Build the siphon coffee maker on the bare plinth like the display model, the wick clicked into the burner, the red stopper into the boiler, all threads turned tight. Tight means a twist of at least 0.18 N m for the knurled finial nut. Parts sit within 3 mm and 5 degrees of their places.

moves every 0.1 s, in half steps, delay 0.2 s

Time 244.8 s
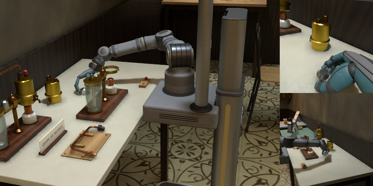C523 R425675666502582443400501498024t513520605i520557605m505558605e527620690

Rt501508497i499495498m500495498
Rt501516495i499492497m500493497
Rt502517495m500492497
R500492500t502517495i499492498
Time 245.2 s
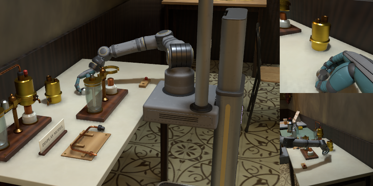C523 R425674666502582443400501498023t513521604i520556605m505557605e527620690

R500478500
R500458500i498491498
R502436496e506470501
R506412492e515460501
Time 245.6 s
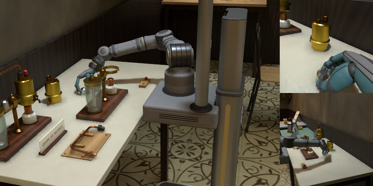C523 R425673666502582443400501498020t513523604i520555605m506556604e527619690

R511388483
R519374471
R526370457
R536376442
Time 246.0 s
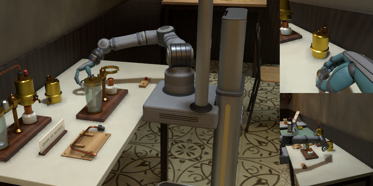C523 R426659665502582443400501498020t513522604i520555605m506556604e530611690

R544386426
R552400412500500500500e550432480
R558414401503498499500e552436477
R564432393
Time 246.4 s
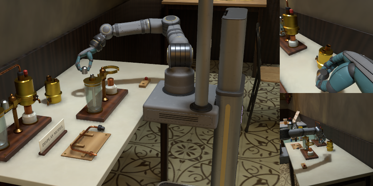C523 R432640656501582443400500498020t513522604i520555605m506556604e537598688

R567448388504498500500
R566468390
R561486399504500500500
R550504418
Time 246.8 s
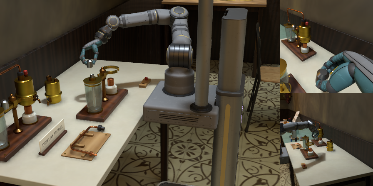C523 R441630641502583445400501498020t513522604i520555605m506556604e543591685

R536516442
R521520466502498501500
R511514483
hold
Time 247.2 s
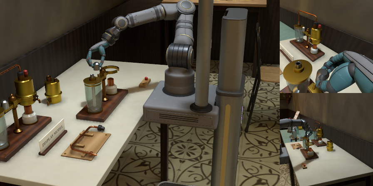C523 R449629627501584447400500498020t513522604i520555605m506556604e549583680

hold
hold
R499506502498500499500
R496514503
R496524503
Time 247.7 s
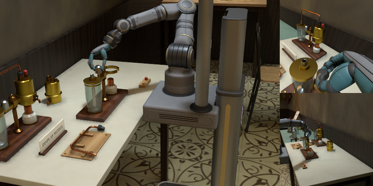C523 R451631624502585447400500497020t513522604i520555605m506556604e549583679

R497528501
R500530500
R500528500
R499520502
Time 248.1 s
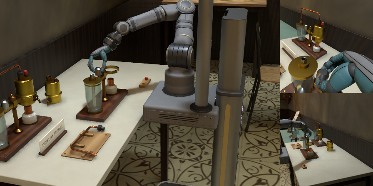C523 R451635625502584446400500497020t513522604i520555605m506556604e548583680

R499510502
hold
hold
R500500500t501512497i499493498m499495498
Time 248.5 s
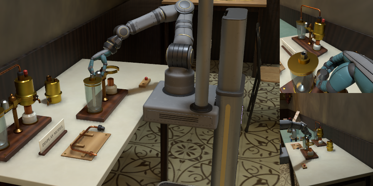C523 R451638625502584446400500497020t513522604i520555605m506556604e548583680

Rt500504499i500498499m500498499
Rt500499500i500501500m500501500
Rt500499500i500501500
Rt500498500i500502500m500502500
Rt500498500i500502500m500503500
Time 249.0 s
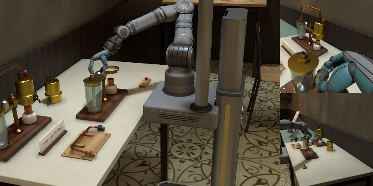C523 R451638624502584446400500497024t512521604i520557605m505557605e548583680

Rt501494500i500507500m500506500
Rt501493500i500508500m500507500
hold
Rt500497500
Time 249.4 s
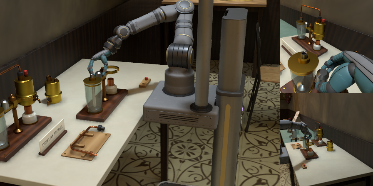C523 R451638624502584446400500497031t512517604i520561605m505561605e548583680

hold
Rm500501501
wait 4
R497500501
hold
hold
hold
